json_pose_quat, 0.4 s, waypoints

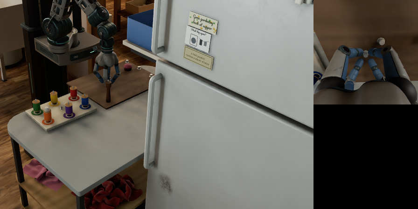R 484 -45 39, 0 0 -100, 72 69 0, 26, tips 0 -22 157, 22 0 157, 0 23 157, -23 0 158. Camera 1808 -1103 988, -57 62 -54, 70 71 7
{"arm": {"position": [0.484, -0.045, 0.039], "rotation": [0.000, 0.392, 0.920, -0.002], "gripper": 0.026, "thumb": [0.000, -0.022, 0.157], "index": [0.022, 0.000, 0.157], "middle": [0.000, 0.023, 0.157], "ring": [-0.023, 0.000, 0.158]}}

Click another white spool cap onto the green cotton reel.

{"arm": {"position": [0.484, -0.045, 0.029], "rotation": [0.001, 0.392, 0.920, -0.001], "gripper": 0.027, "index": [0.023, 0.000, 0.158], "middle": [0.000, 0.023, 0.158]}}
